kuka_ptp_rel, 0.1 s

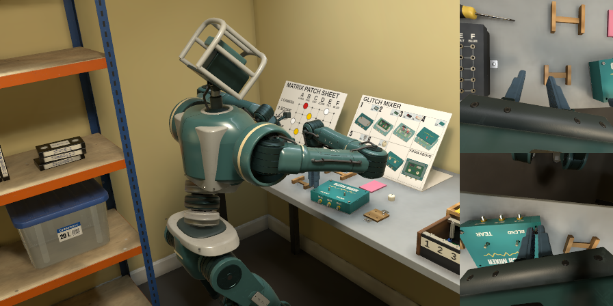R joints 77 26 -84 112 -100 93 -114, 372 -47 73, -1 2 -100, -33 94 2, 8. L joints 93 54 -99 132 -119 74 73, 425 162 114, 45 -9 -89, -18 -98 0, 40. Torso joints 371. Base. Camera -654 -1226 828, 47 80 -37, 84 -53 -9

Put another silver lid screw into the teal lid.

R: PTP_REL {A1 -0.05, A2 0.08, A3 -0.21, A4 0.55, A5 -0.59, A6 -0.11, A7 0.34}
R: GRIP(0.4)
